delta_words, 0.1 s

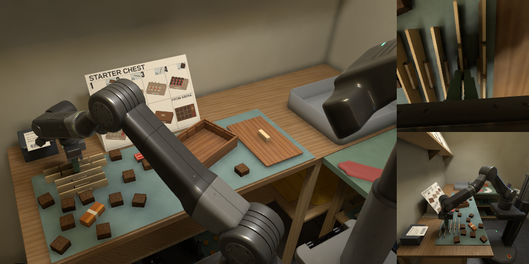R -409 861 919, 0 100 0, -48 0 88, 4. Base. Camera 1741, 1 60 80, 100 -2 0

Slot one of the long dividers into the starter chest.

R right 0 tipaway 0 close 3
